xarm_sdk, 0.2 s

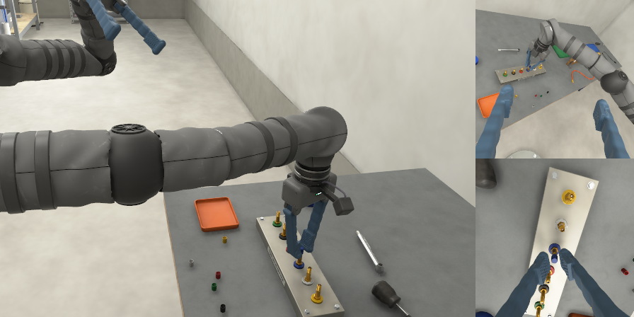R 698 -30 922, 0 1 -100, -86 -51 0, 16. L 385 178 1274, 56 -64 -53, -53 -77 37, 124. Camera 468 -668 1469, 13 87 -47, 99 -12 5
right.set_servo_cartesian([697.9, -29.6, 921.5, -179.8, 0.3, -59.6])
right.set_gripper_position(108)
left.set_servo_cartesian([385.4, 178.4, 1274.0, 145.0, -50.1, -6.4])
left.set_gripper_position(850)

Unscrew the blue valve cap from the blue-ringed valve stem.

right.set_servo_cartesian([700.9, -28.8, 920.5, -179.7, 0.3, -99.6])
left.set_servo_cartesian([385.4, 178.5, 1274.0, 145.0, -50.1, -6.4])
